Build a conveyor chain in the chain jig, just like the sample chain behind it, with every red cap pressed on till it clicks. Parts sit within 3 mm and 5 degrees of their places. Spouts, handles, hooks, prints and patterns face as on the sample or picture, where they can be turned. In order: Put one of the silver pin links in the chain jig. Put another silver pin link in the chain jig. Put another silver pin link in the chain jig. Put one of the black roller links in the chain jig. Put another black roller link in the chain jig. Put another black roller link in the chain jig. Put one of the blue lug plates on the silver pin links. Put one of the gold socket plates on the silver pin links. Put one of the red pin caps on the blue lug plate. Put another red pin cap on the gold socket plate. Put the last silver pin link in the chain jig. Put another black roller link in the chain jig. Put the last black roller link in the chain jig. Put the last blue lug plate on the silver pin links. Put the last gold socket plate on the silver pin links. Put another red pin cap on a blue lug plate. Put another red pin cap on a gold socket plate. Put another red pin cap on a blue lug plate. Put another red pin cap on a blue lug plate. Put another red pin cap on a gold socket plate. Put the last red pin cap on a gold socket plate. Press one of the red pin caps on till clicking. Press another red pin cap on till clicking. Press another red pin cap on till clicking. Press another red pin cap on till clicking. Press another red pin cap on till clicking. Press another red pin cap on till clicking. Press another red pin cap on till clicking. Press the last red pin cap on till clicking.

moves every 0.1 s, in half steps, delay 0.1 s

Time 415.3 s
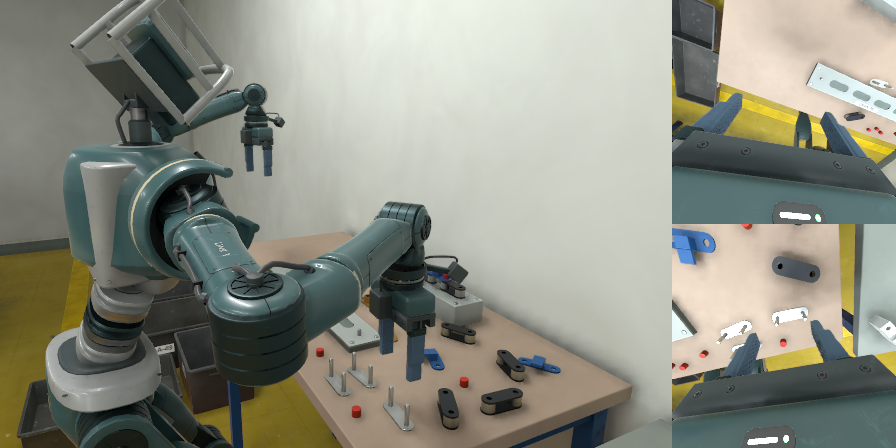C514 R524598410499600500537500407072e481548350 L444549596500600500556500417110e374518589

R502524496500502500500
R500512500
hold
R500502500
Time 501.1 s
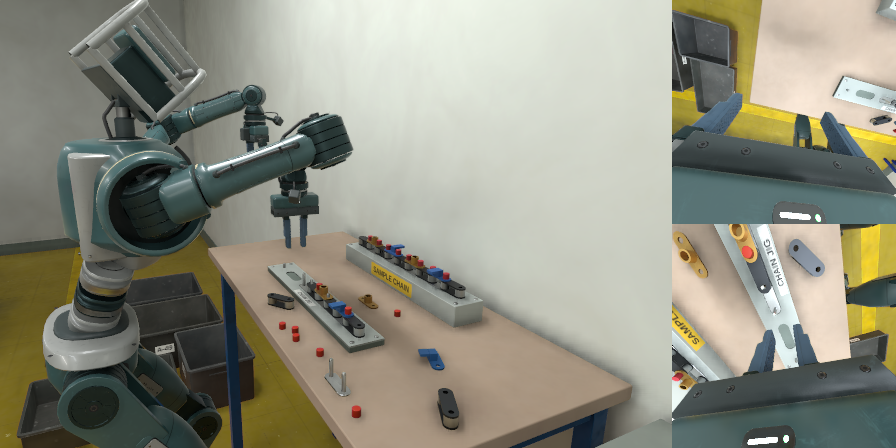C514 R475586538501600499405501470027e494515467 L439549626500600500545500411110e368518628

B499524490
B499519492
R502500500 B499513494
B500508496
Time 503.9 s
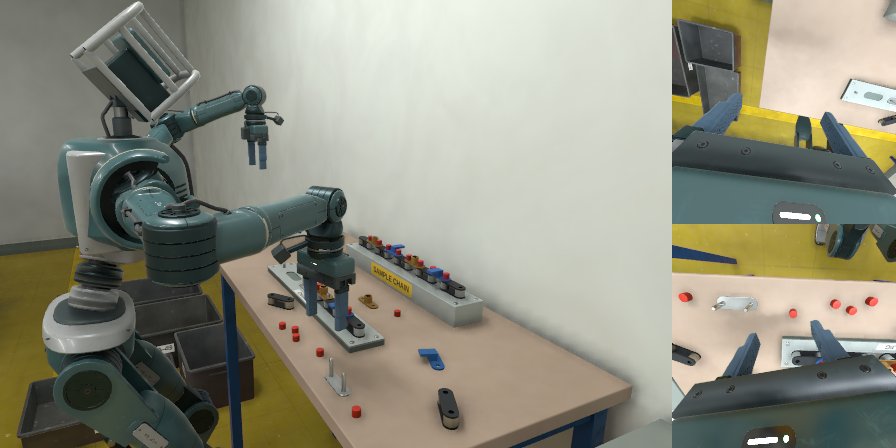C514 R496597446499600500441499581072e450543388 L438549633500600500543500410110e367518636

R525518410498532500500e452538482
R519518434498524500500
R510518457498516500500
R506514479500508498500
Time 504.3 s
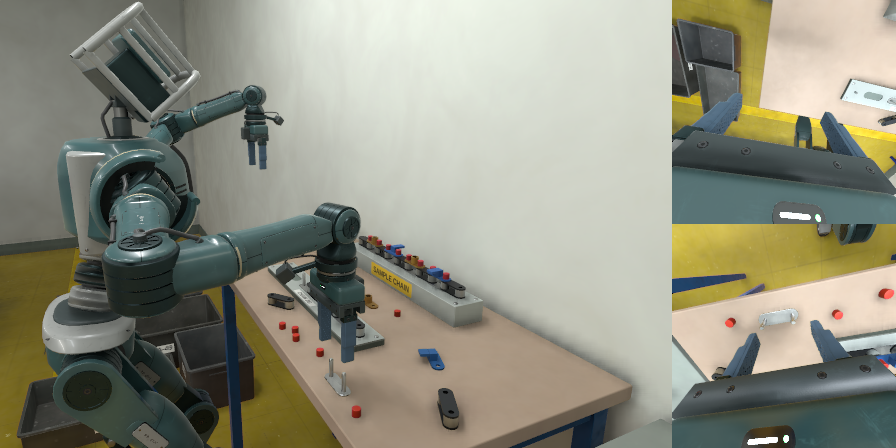C514 R500601432499600500457499590072e442549385 L438549633500600500543500410110e367518636

R501510494
R500506500
hold
hold
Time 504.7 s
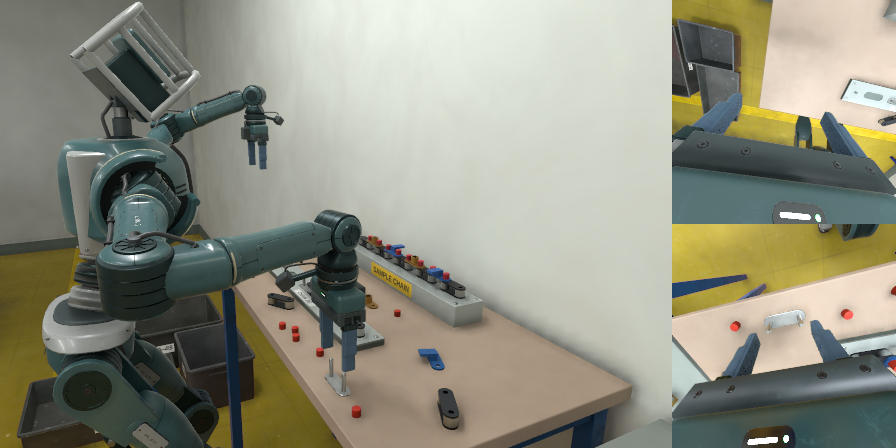C514 R500603431499600500458500591072e441549385 L438549633500600500543500410110e367518636

hold
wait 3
R500516500
R498532500
R498540500
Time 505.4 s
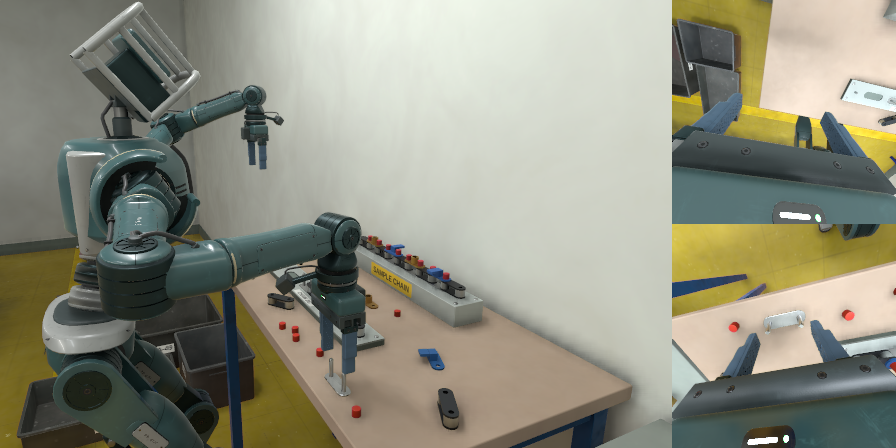C514 R500606431499600500458500591072e441549385 L438549633500600500543500410110e367518636

R500538500
R500532500
R500522500
hold
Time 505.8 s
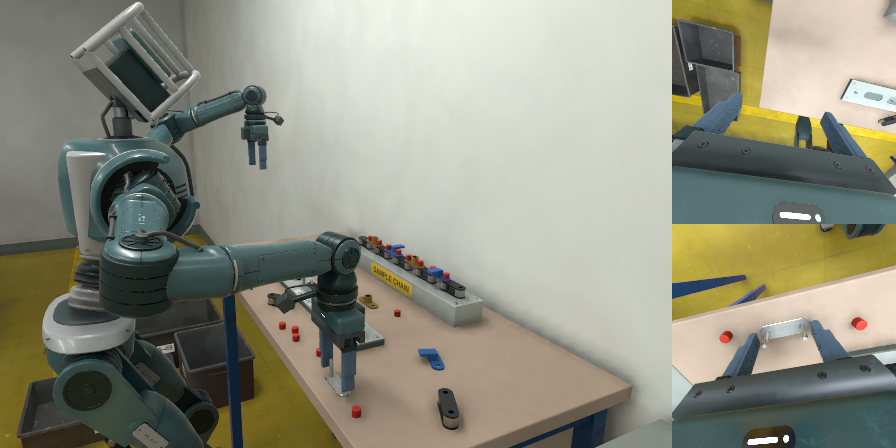C514 R500612431499600500458500591072e442548385 L438549633500600500543500410110e367518636

hold
hold
R500500500500500500460
R500500500500500500460
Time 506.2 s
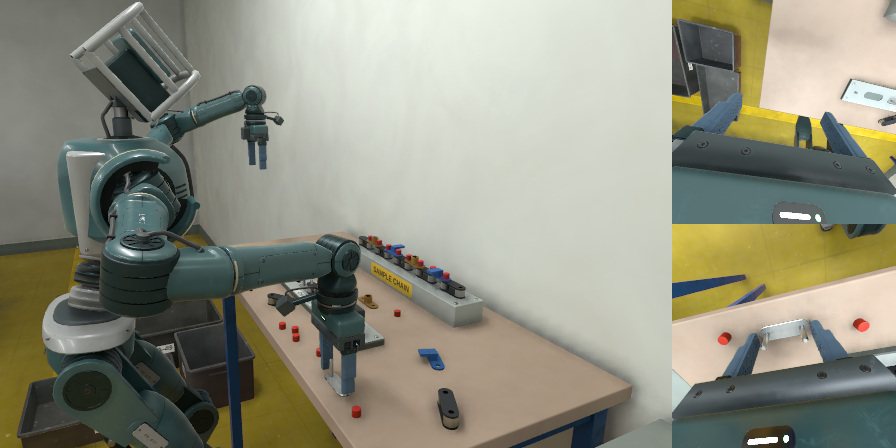C514 R500613431499600500458500591067e442548385 L438549633500600500543500410110e367518636

R500500500500500500460
R500500500500500500460
R500500500500500500490
R500500500500500500490
R500486502500500500490
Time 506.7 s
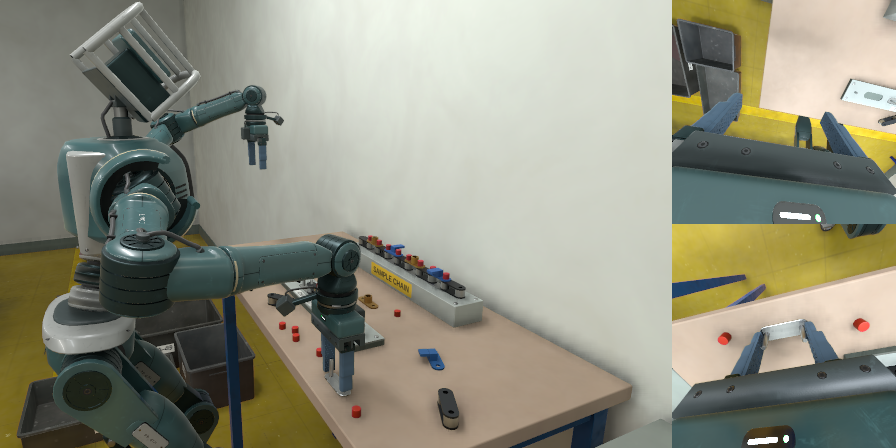C514 R500613431499600500458500591056e442548385 L438549633500600500543500410110e367518636

R500462504
R496438518
R490426545
R484436574
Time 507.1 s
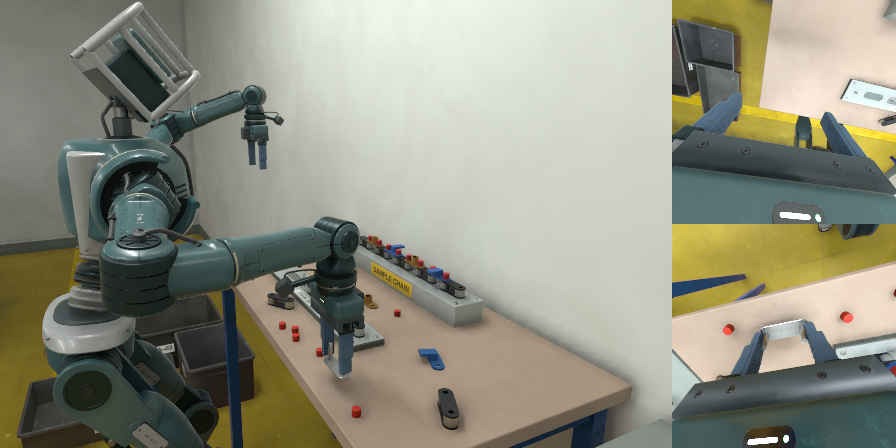C514 R499601435500600500458500591056e443547386 L438549633500600500543500410110e367518636

R480466596
R475490608
R473498613
R475500612
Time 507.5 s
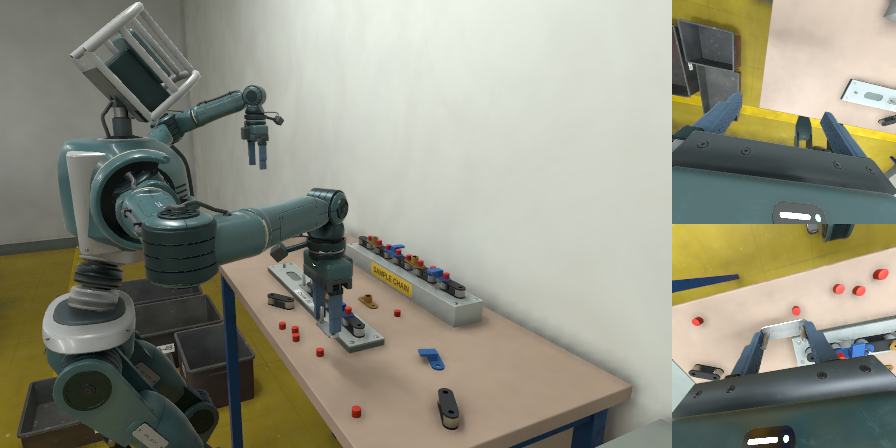C514 R494597456500600499458501591056e457539392 L438549633500600500543500410110e367518636

R475500612e582450563
R473500613e581446576
R473500615
R473502615
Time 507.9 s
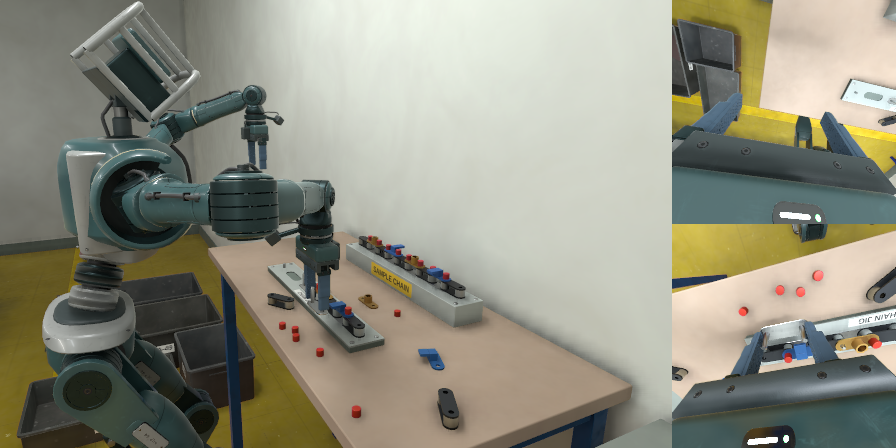C514 R490597477500600499458501591056e470531403 L438549633500600500543500410110e367518636

R475500612
R475500612e557474610
R473500613e548478612
R473500613e538482615
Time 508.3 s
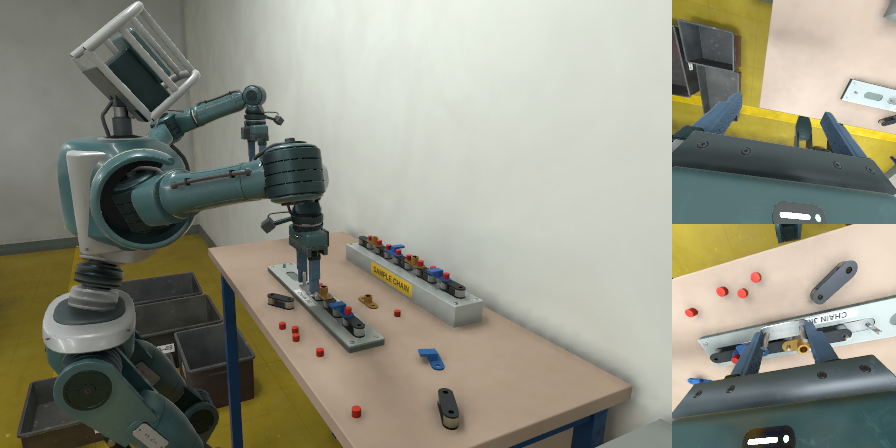C514 R484597503500600498458502591056e487523432 L438549633500600500543500410110e367518636

R475500612e528486614
R475498610e518490615
R473498611e510496614
R473500611e501500610
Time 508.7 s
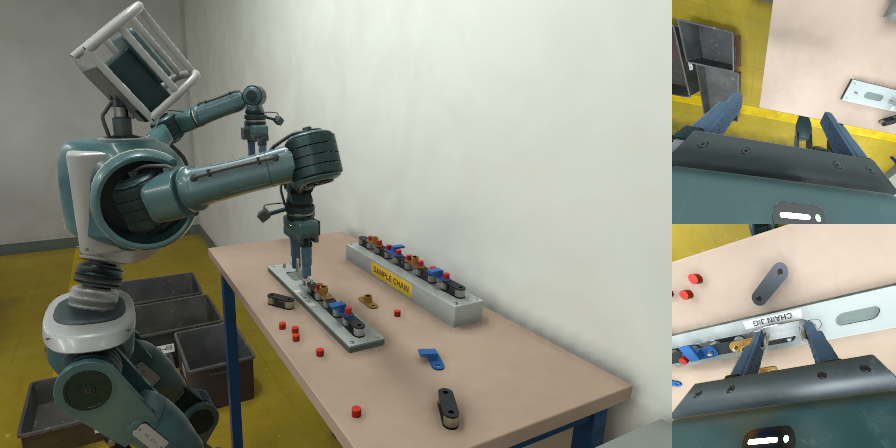C514 R479597527500600498458502591056e491521457 L438549633500600500543500410110e367518636

R475502610e493506611
R476508602e487512603
R479522590502498500500e485520588
R485534565e487526565
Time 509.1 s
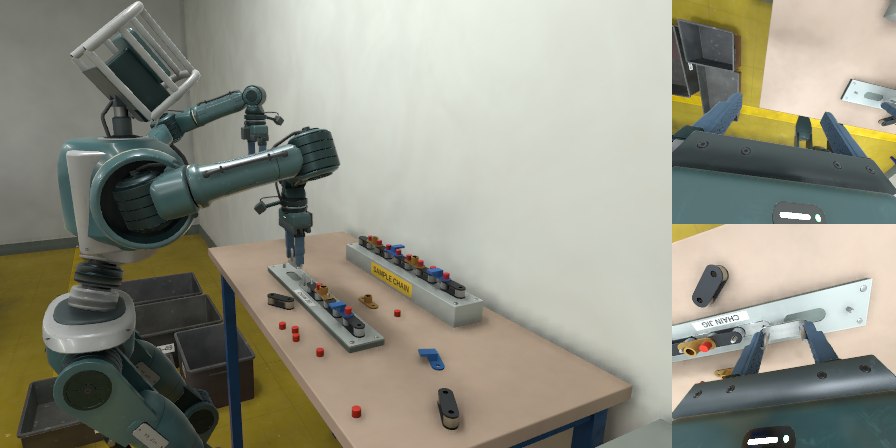C514 R474599548501600498458502591056e489523479 L438549633500600500543500410110e367518636

R493538535e493524539
R499532512500500500500
R502520502
R504510498
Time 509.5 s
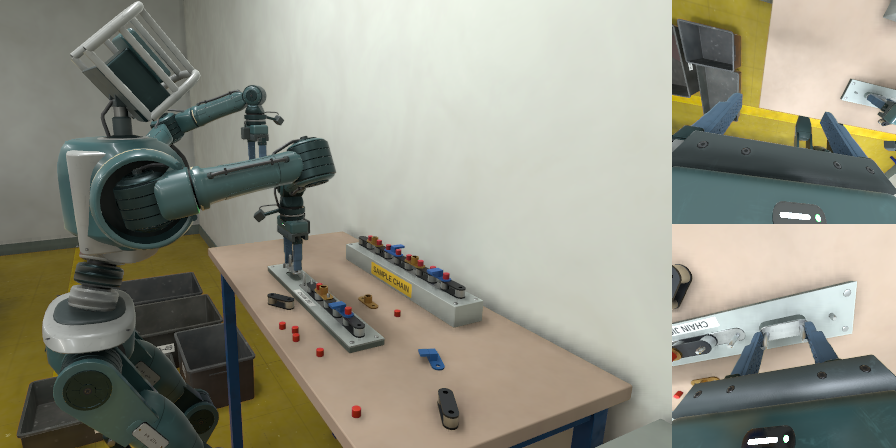C514 R473605553500600498457502590056e488527485 L438549633500600500543500410110e367518636

hold
R500500498
hold
hold
hold
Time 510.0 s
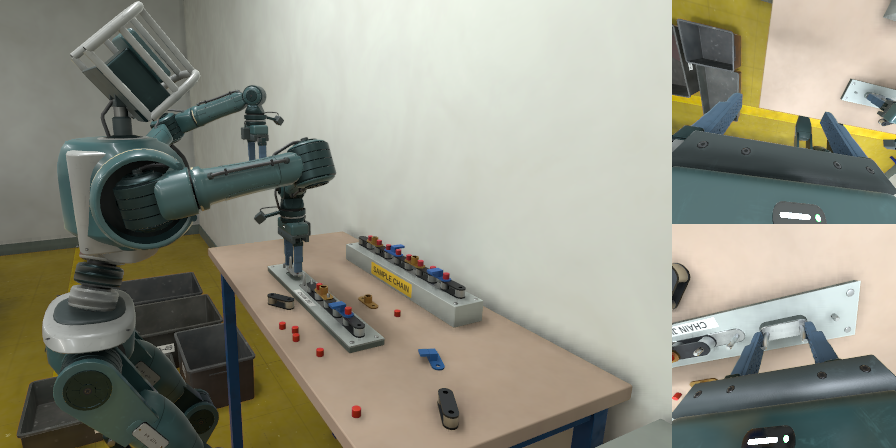C514 R473606553500600498457502590056e488527485 L438549633500600500543500410110e367518636

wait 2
R500506498
R500514498
R500516498
R500512500
R500508500
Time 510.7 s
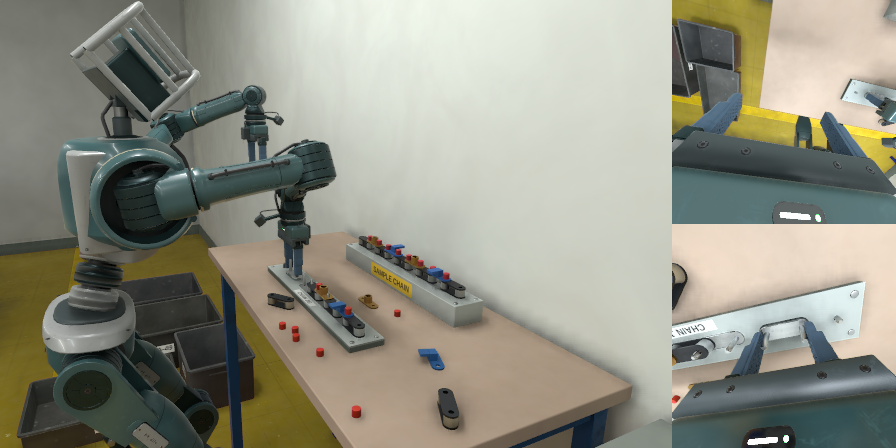C514 R473608552500600498457502590056e488529485 L438549633500600500543500410110e367518636

R500506500
hold
hold
R500502500500500500513
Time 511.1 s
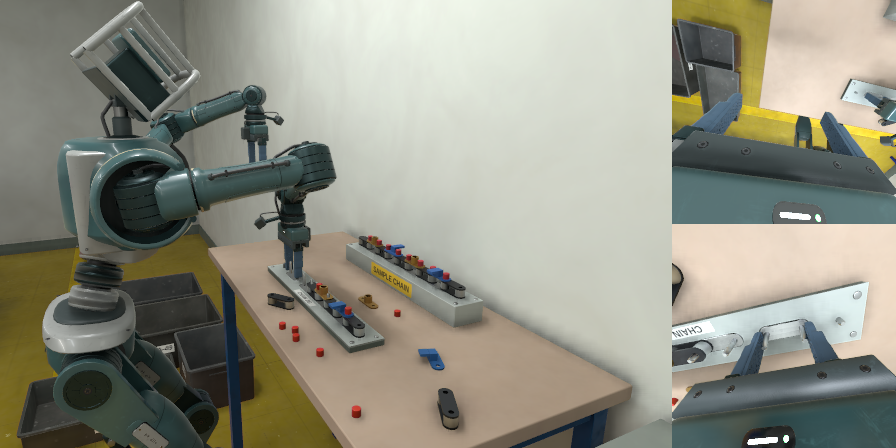C514 R473609552501600499457502590056e488529485 L438549633500600500543500410110e367518636

hold
hold
hold
R500496500
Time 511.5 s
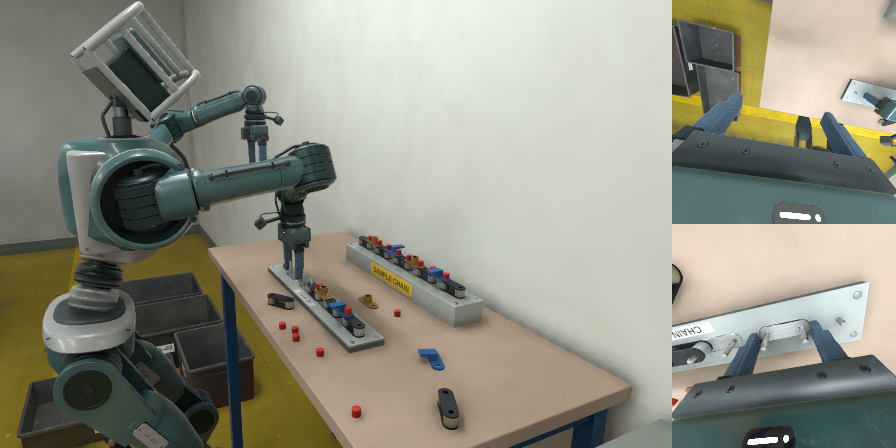C514 R473610552501600499457502591069e488529485 L438549633500600500543500410110e367518636

R500474500
R502452496
R514440473500496500500
R529444441500490500500
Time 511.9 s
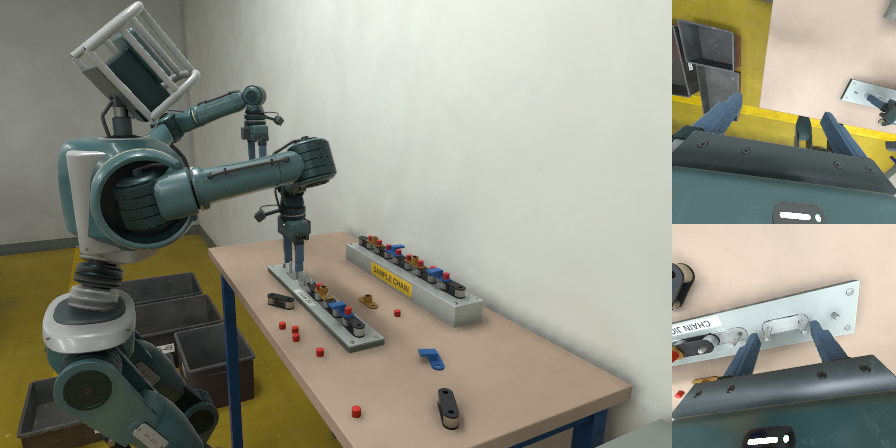C514 R474601550501600498456502590069e489525481 L438549633500600500543500410110e367518636

R543460418500484500500
R548480406500480500500
R550494401500478500500
R550498401500478500500e501498394
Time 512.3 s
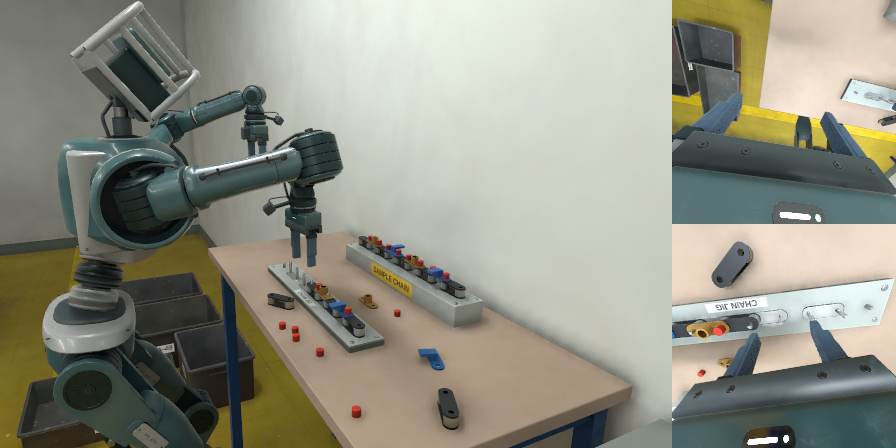C514 R483596532501600499445501583069e492522460 L438549633500600500543500410110e367518636

R550500401498478500500e493498398
R550500401498478498500
R550500401498480498500
R550500399500480500500
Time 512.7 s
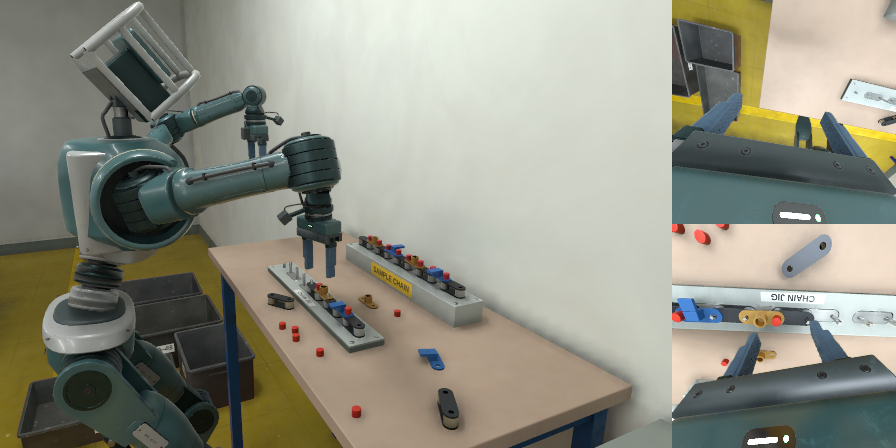C514 R494596511501600499432501574069e489523439 L438549633500600500543500410110e367518636

R550500399500478500500
R552500399498478500500
R550500401498480500500e464512425
R550500401498480500500
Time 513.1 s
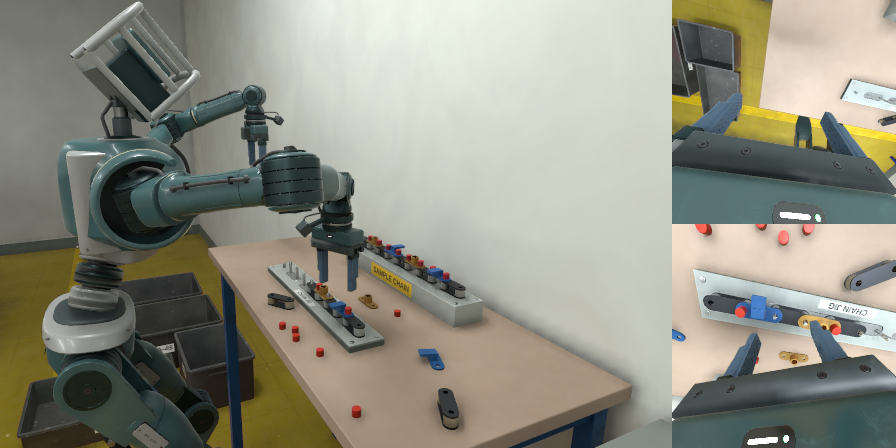C514 R504596490500600500422500562069e482527420 L438549633500600500543500410110e367518636

R550498401500478498500
R550500401500478498500
R552500399498478500500
R550500401498478500500
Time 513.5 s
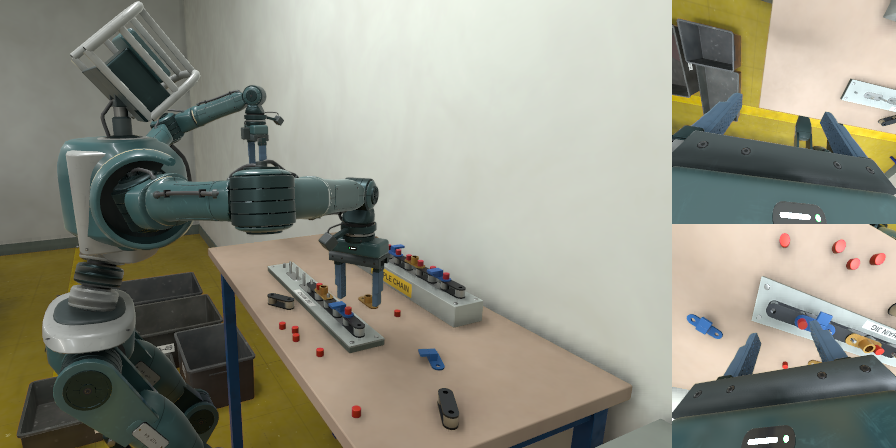C514 R514596469500600500413500549069e474531407 L438549633500600500543500410110e367518636

R550500401498478500500
R550500399498478500500
R550500399500478500500
R548500402500480500500e478502482
